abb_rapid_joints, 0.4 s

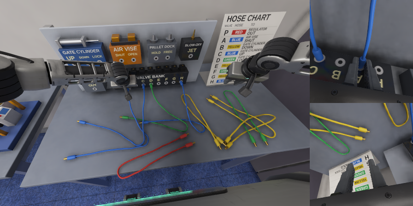R joints 111 79 -121 120 59 -65 69, 448 -379 179, 47 -17 -86, 34 94 0, 30. L joints 84 19 -111 77 57 -54 77, 588 83 64, 50 0 -86, -1 100 0, 13. Torso joints 467. Base. Head -7 52. Camera 113 -9 513, 61 -8 -79, -12 -99 0
T_ROB_R: MoveAbsJ [110.7,78.9,-121.3,120.0,59.3,-65.4,69.1], vmax, fine, tool0;
T_ROB_R: g_MoveTo 30.4;
T_ROB_L: MoveAbsJ [83.6,18.7,-111.3,77.3,56.6,-54.5,76.8], vmax, fine, tool0;
T_ROB_L: g_MoveTo 13.4;
Set_torso [467.0];
Set_base [0.0,0.0,0.0];
Set_head [-7.0,52.0];

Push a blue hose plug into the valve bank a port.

T_ROB_R: MoveAbsJ [110.5,78.5,-121.4,119.6,59.4,-65.2,69.1], vmax, fine, tool0;
T_ROB_L: MoveAbsJ [83.3,17.9,-111.0,74.5,55.9,-53.0,75.9], vmax, fine, tool0;
T_ROB_L: g_MoveTo 0.4;
Set_base [0.1,0.0,0.0];
Set_head [-7.0,51.8];
